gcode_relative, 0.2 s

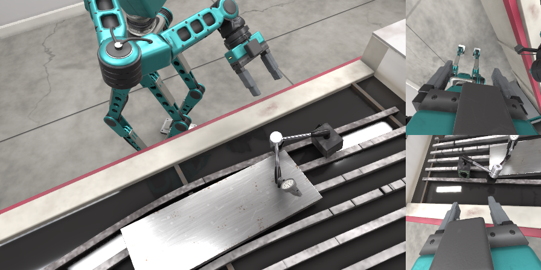R 514 -286 118, 67 -34 -66, -53 -84 -11, 68. L 346 -29 272, 0 0 -100, 0 -100 0, 94. Camera 559 -883 711, -21 54 -82, 95 31 -4

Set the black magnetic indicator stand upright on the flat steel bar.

T1 G91 G1 X42.0 Y-6.9 Z-6.9 A-0.7 B-6.1 C-4.0 S68.0
